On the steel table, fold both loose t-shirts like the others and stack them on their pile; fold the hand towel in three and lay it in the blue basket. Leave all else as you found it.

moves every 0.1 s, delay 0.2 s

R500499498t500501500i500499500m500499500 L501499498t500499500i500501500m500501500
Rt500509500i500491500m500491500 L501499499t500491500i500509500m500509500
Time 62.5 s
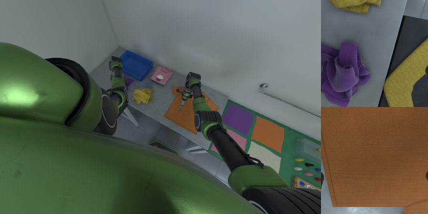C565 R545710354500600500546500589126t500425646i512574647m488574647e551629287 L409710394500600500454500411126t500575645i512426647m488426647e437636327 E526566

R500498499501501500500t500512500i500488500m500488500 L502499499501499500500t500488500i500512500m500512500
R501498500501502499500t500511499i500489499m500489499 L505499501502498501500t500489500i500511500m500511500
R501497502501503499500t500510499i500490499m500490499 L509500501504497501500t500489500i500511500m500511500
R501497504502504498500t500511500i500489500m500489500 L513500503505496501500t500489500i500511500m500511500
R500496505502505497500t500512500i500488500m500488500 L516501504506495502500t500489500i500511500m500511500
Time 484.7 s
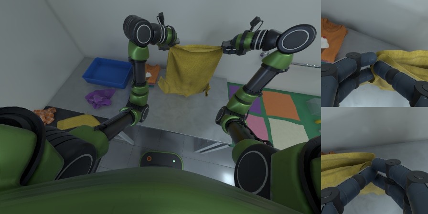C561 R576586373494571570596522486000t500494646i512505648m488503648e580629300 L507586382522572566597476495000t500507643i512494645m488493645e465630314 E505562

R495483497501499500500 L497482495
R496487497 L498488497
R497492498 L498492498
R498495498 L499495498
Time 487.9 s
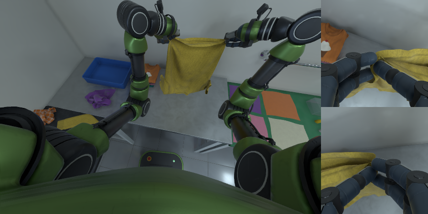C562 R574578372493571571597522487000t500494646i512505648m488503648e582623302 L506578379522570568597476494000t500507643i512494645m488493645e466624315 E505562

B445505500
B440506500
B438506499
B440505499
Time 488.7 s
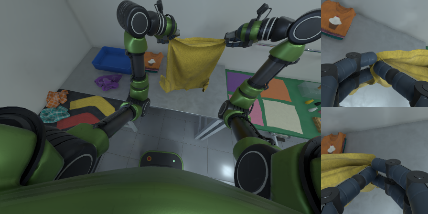C561 R574577373494570571597522487000t500494646i512505648m488503648e582623304 L506577380522570568597476494000t500507643i512494645m488493645e467624317 E505562

B489501500
hold
R500501503
hold
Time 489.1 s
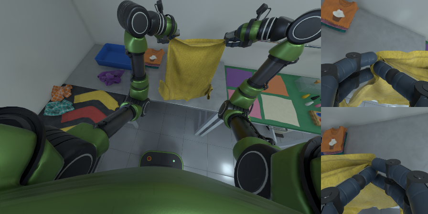C561 R574577373494570571597522487000t500494646i512505648m488503648e582623307 L506577381522570568597476494000t500507643i512494645m488493645e467624321 E505562

hold
hold
hold
hold
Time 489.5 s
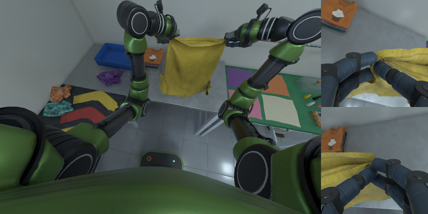C561 R574577372493570571597522487000t500494646i512505648m488503648e582623305 L506577380522570568597476494000t500507643i512494645m488493645e467624318 E505562

hold
hold
hold
hold
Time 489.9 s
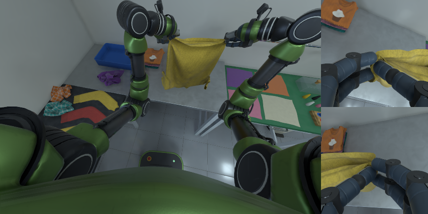C561 R574577373493570571597522487000t500494646i512505648m488503648e582623305 L506577380522570568597476494000t500507643i512494645m488493645e467624319 E505562

hold
hold
hold
hold
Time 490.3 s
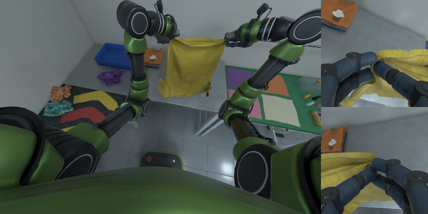C561 R574577372493570571597522487000t500494646i512505648m488503648e582623305 L506577380522570568597476494000t500507643i512494645m488493645e467624319 E505562

hold
hold
hold
R499501499 L498501500
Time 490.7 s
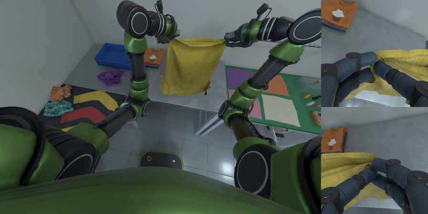C561 R574577372493570571597522487000t500494646i512505648m488503648e582623305 L506577380522570568597476494000t500507643i512494645m488493645e467624319 E505562

R499503499500501500500 L498503501500501500500
R499507500500502500500 L497506503500502500500
R499510500500503500500 L496509506500503500500
R500514501500503500500 L496513509501503500500
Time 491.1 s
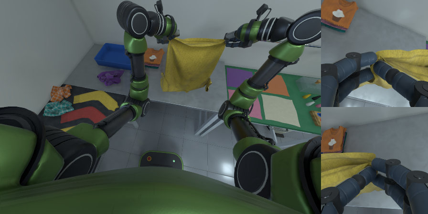C561 R574578373494570571597522486000t500494646i512505648m488503648e582624305 L506578380522570568597476494000t500507643i512494645m488493645e466625318 E505562

R501518503501504499500 L496516512501504500500
R502522506501505499500 L497520516501505501500
R504525510501505500500 L499523520500505501500
R507529516500504500500 L502526526500505501500
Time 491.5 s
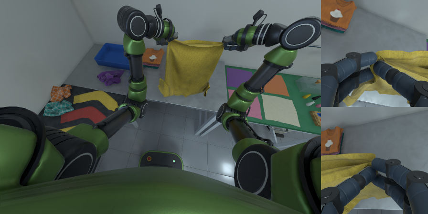C561 R575584374497570571596522482000t500494646i512505648m488503648e579629301 L505583384524570567597476490000t500507643i512494645m488493645e463628317 E505562

R509531523500504500500 L505529531501505500500
R510533529500504500500 L507531535501505500500
R509534533 L507532537501504500500
R508535534501502500500 L507533538
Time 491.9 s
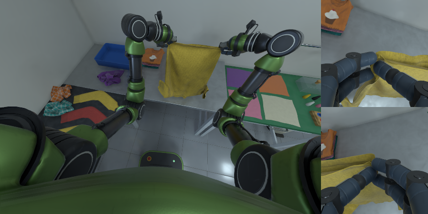C561 R578594380501570571595522477000t500494646i512505648m488503648e576634297 L507592394528570566596477483000t500507643i512494645m488493645e460630316 E505562

R508535534 L507534537
R508536533 L507536536501501500500
R507536533 L507537536
R506536534 L507538536
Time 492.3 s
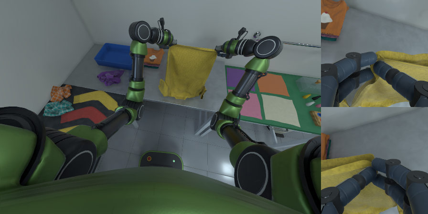C561 R581606392502570571594522475000t500494646i512505648m488503648e574636295 L510604407530570565596478481000t500507643i512494645m488493645e459630316 E505562

R506535535 L507538536
R506535535 L507538535500500500500
R506536534 L507538535
R506536533 L507538535
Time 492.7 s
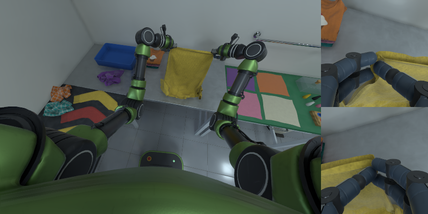C561 R584617403502570571594523475000t500494646i512505648m488503648e573635296 L513616418530570565595478480000t500507643i512494645m488493645e459629317 E505562

R507536533 L507537535
R507534533 L506536534
R506533532 L506535533
R505531529 L506532530
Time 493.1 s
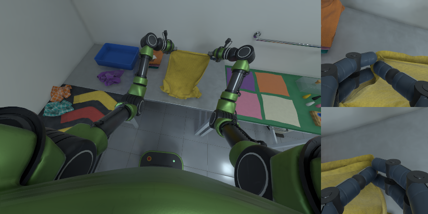C561 R587632416502570572594522475000t500494646i512505648m488503648e573632299 L516631432530570565596478480000t500507643i512494645m488493645e460624322 E505562

R505528525 L505529527
R504524521 L504524523
R503520518 L503521519
R502515515 L503516515
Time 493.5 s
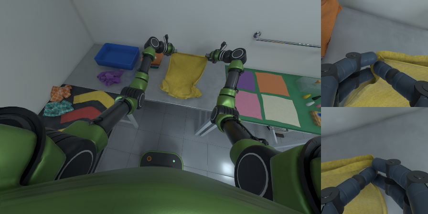C561 R589643426502570572594522475000t500494646i512505648m488503648e574628304 L519642443530570565595478480000t500507643i512494645m488493645e462615328 E505562

R502512511 L502513511
R501508507 L501508507
R500505504 L500505503
R499502502
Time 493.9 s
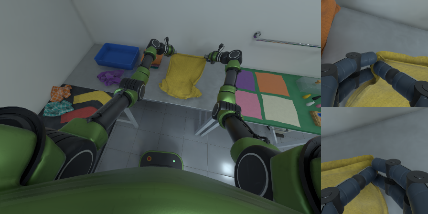C561 R591648432502570572594522475000t500494646i512505648m488503648e575624307 L520649449530570565595478480000t500507643i512494645m488493645e463606332 E505562

hold
hold
hold
hold
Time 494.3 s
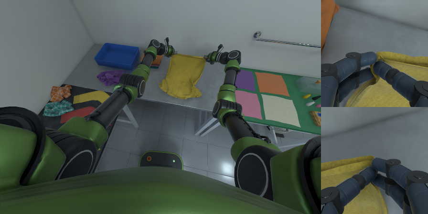C561 R591650433502570572594522475000t500494646i512505648m488503648e575623307 L520650450530570565595478480000t500507643i512494645m488493645e463604333 E505562

hold
hold
L498498496
hold
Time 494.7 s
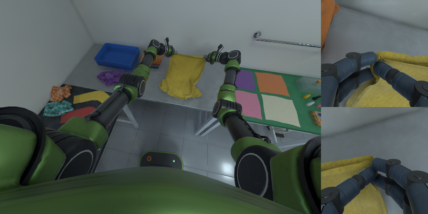C561 R591650433502570572594522475000t500494646i512505648m488503648e575623307 L520650450530570565595478480000t500507643i512494645m488493645e463604333 E505562

hold
hold
L499498498
hold
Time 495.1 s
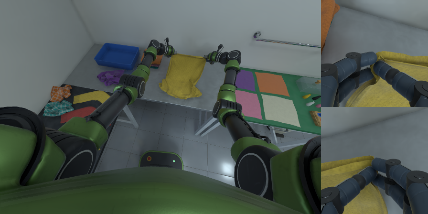C561 R591650433502570572594522475000t500494646i512505648m488503648e575623308 L520650449530570565595478480000t500507643i512494645m488493645e463605333 E505562

hold
L499498497
hold
hold
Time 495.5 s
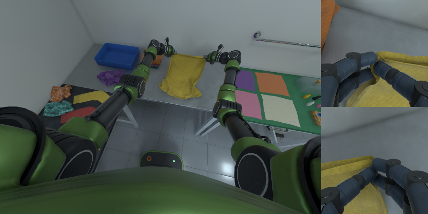C561 R591650433502570572594522475000t500494646i512505648m488503648e575623307 L520650449530570565595478480000t500507643i512494645m488493645e463605333 E505562

hold
hold
hold
hold
hold
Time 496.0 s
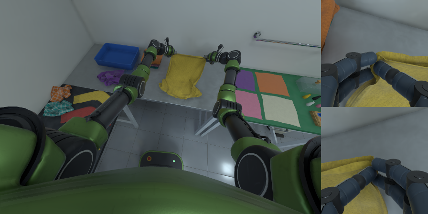C561 R591650433502570572594522475000t500494646i512505648m488503648e575623307 L520650449530570565595478480000t500507643i512494645m488493645e463605333 E505562

hold
hold
hold
hold
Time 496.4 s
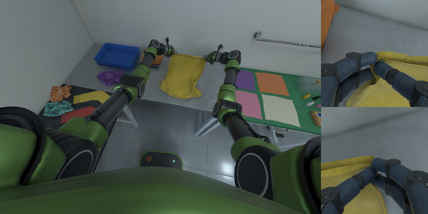C561 R591650433502570572594522475000t500494646i512505648m488503648e575623307 L520650449530570565595478480000t500507643i512494645m488493645e463605333 E505562

hold
hold
R499498498 L498498496 B501500500
R498498497
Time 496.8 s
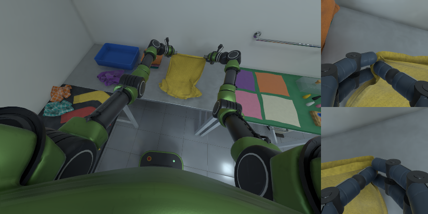C561 R591650433502570572594522475000t500494646i512505648m488503648e575623307 L520650449530570565595478480000t500507643i512494645m488493645e463605333 E505562

R498499496 L497499495 B502499500
R497499496 L497499495 B503499499
R497499495 L497498494 B504499499
R496499495 L496499493 B504499499
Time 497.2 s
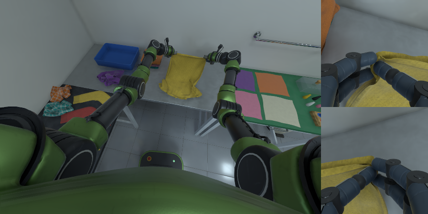C561 R591650432502570572594522475000t500494646i512505648m488503648e575624307 L520649449530570565595478480000t500507643i512494645m488493645e463607332 E505562

R496499494 L495499492 B505499500
R495499493 L495498492 B505499499
R495499492 L495499491 B506498499
R495499492 L495499491 B506498499
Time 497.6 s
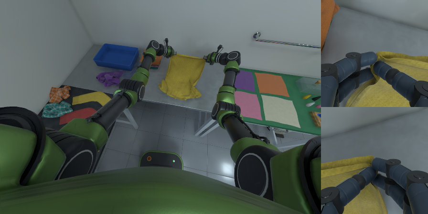C561 R589650431502570572594523475000t500494646i512505648m488503648e574625306 L519650447530570565596478480000t500507643i512494645m488493645e462610330 E505562

R495499491 L494499490500499500500 B507498499
R494499491 L494499490 B508498499
R493498490500499500500 L493498489 B509498499
R493499490 L493499488 B509498499
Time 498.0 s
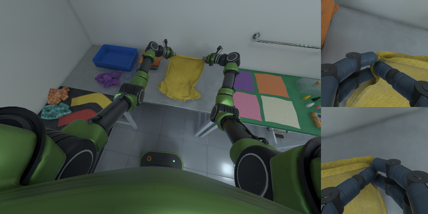C561 R588650429502570572594522475000t500494646i512505648m488503648e573628304 L517649445529570565596478481000t500507643i512494645m488493645e461615328 E505562

R493499489 L492499487 B509498499
R493499488 L492499487 B509497498
R492498487 L492499486 B510497498
R492499486 L493499486 B511497498
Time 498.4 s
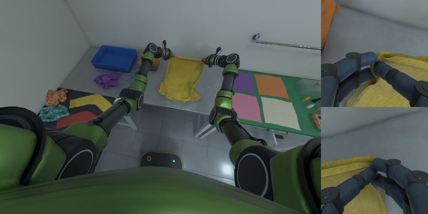C561 R586650425502570572595522476000t500494646i512505648m488503648e572631301 L515650441529570565596478481000t500507643i512494645m488493645e459620324 E505562

R492499487 L492500485500499500500 B512497499
R491500487 L491499485 B512497498
R491499486500499499500 L490500484 B512497498
R491499484 L490499484 B513497498
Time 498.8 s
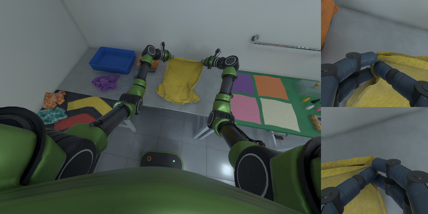C561 R583650421501570572594523476000t500494646i512505648m488503648e570635297 L512650436529570565596478482000t500507643i512494645m488493645e457627319 E505562

R490498484500499500500 L490498483 B513497498
R490499484 L490499483 B513496498
R490499484 L490499483500499500500 B514496498
R490499483500499500500 L490499482 B515496498
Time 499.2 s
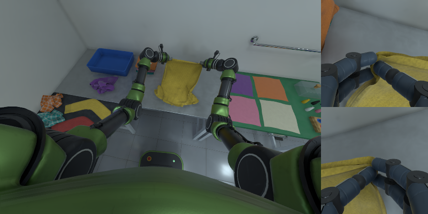C561 R580650416501570572595522477000t500494646i512505648m488503648e568639293 L509649431528570565596478482000t500507643i512494645m488493645e456632315 E505562

R490500483 L489500482 B515496498
R489500483 L488500481 B515496498
R489499482 L489499480 B515496498
R489499482 L489498480500499500500 B515496498
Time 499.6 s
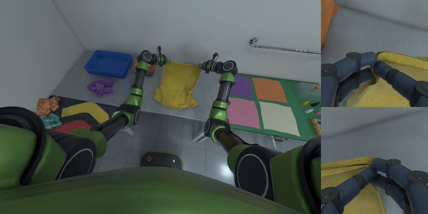C561 R576650410500570572595522478000t500494646i512505648m488503648e566642289 L505650425528570566596478483000t500507643i512494645m488493645e453637309 E505562

R489499481500499500500 L489499480 B516496497
R489499481 L489500480 B516496497
R489499481 L489500480 B516496498
R489499481 L488500479 B517496498
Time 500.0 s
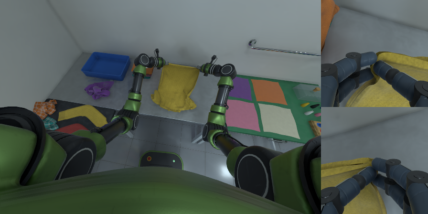C561 R573650405500570572595522478000t500494646i512505648m488503648e564645284 L502649419527570566596478483000t500507643i512494645m488493645e452640305 E505562

R489499480 L488499478500499500500 B517496497
R488500480500499500500 L488499479 B517495497
R488499480 L488499478 B517495498
R488499480 L489499478 B517496498
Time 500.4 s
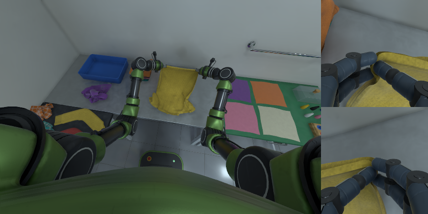C561 R569650398500570572595522479000t500494646i512505648m488503648e562648278 L497650411527570566596478484000t500507643i512494645m488493645e450645298 E505562

R489499480500499500500 L489499478 B517496497
R488499480 L488500478500499500500 B517495497
R489499480 L488499479i500508497 B517495498
R489500480 L488500478 B517496498
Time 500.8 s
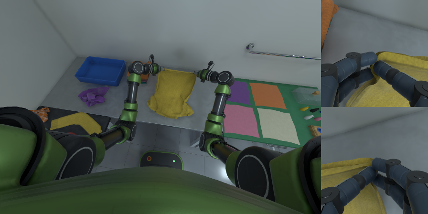C561 R565650392499570572595522480000t500494646i512505648m488503648e560651273 L493649404527570566596478485000t500507643i512494645m488493645e448648292 E505562

R489500479500499500500 L488499478 B517496497
R488499480 L488500478i500508496m500510496 B517496497
R489499480 L489499478500499500500 B517495497
R489499480 L489499478 B517495498
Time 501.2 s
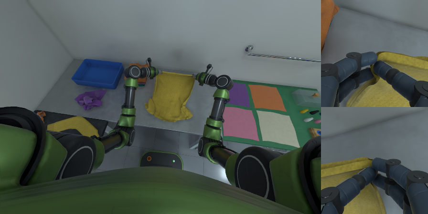C561 R561650385498570572596522481000t500494646i512505648m488503648e557653267 L489650397526570566596478485000t500507643i512495645m488493645e445651285 E505562

R490500480 L489499479 B517496498
R489499480500499500500 L489500479 B517496497
R489499480 L488500479 B517496497
R489499480 L489500479500499500500 B516496498
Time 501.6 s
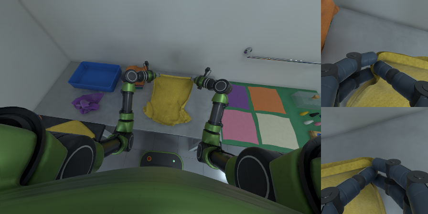C561 R557650379498570572596522481000t500494646i512505648m488503648e555655262 L485649391525570567597478486000t500507643i512495645m488494645e444653279 E505562

R490499480 L490499479 B516496498
R490499480500499500500 L490499479 B516495498
R490499481 L490499479 B516495497
R491500482 L490499480 B515496497
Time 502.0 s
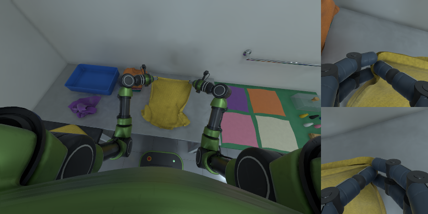C561 R553649372498570572596522482000t500494646i512505648m488503648e554656256 L482649384525570567597478487000t500507643i512495645m488494645e443655273 E505562

R491500482 L491499480500499500500 B515497498
R490500482 L490499481 B515496498
R490499482500499500500 L490500481 B515496498
R491499483 L491500482 B514496498
